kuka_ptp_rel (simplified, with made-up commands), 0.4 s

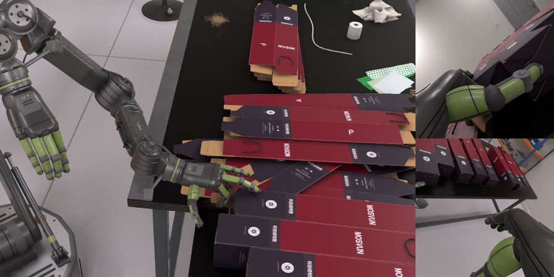R joints 110 5 -88 89 -106 90 -97, 489 77 1054, 0 0 -100, 100 0 0, 96, tips 15 -12 123, 21 106 124, 4 106 125, -13 107 122, -28 104 102. L joints 36 34 -34 78 -24 -62 74, 656 418 815, 46 39 -80, -64 -49 -60, 40, tips 111 -30 68, 20 -35 108, 4 -136 116, -9 -33 97, -35 -118 92. Torso joints 351. Camera 1267 -191 1768, -57 50 -65, 64 77 4

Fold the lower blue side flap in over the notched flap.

R: PTP_REL {A1 -0.04, A2 -0.12, A3 -0.04, A4 -0.25, A5 -0.01, A6 -0.05, A7 -0.12}
L: PTP_REL {A1 0.00, A2 -0.30, A3 -0.05, A4 -0.98, A5 -0.42, A6 0.70, A7 0.47}
L: GRIP(25.8)
L: SET_middle({middle_x -0.4, middle_y 9.0, middle_z 5.2})
